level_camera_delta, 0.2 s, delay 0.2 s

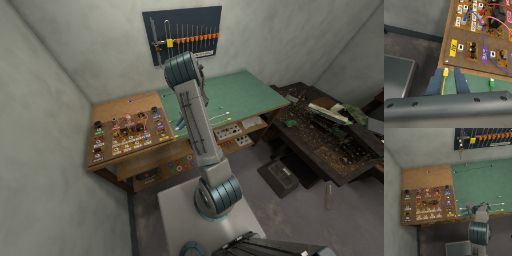R -83 637 520, -60 76 -24, -57 -20 80, 23. Base. Camera 745, 0 78 62, 100 0 0

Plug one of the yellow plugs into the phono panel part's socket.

R525535510475520510500 B500500500
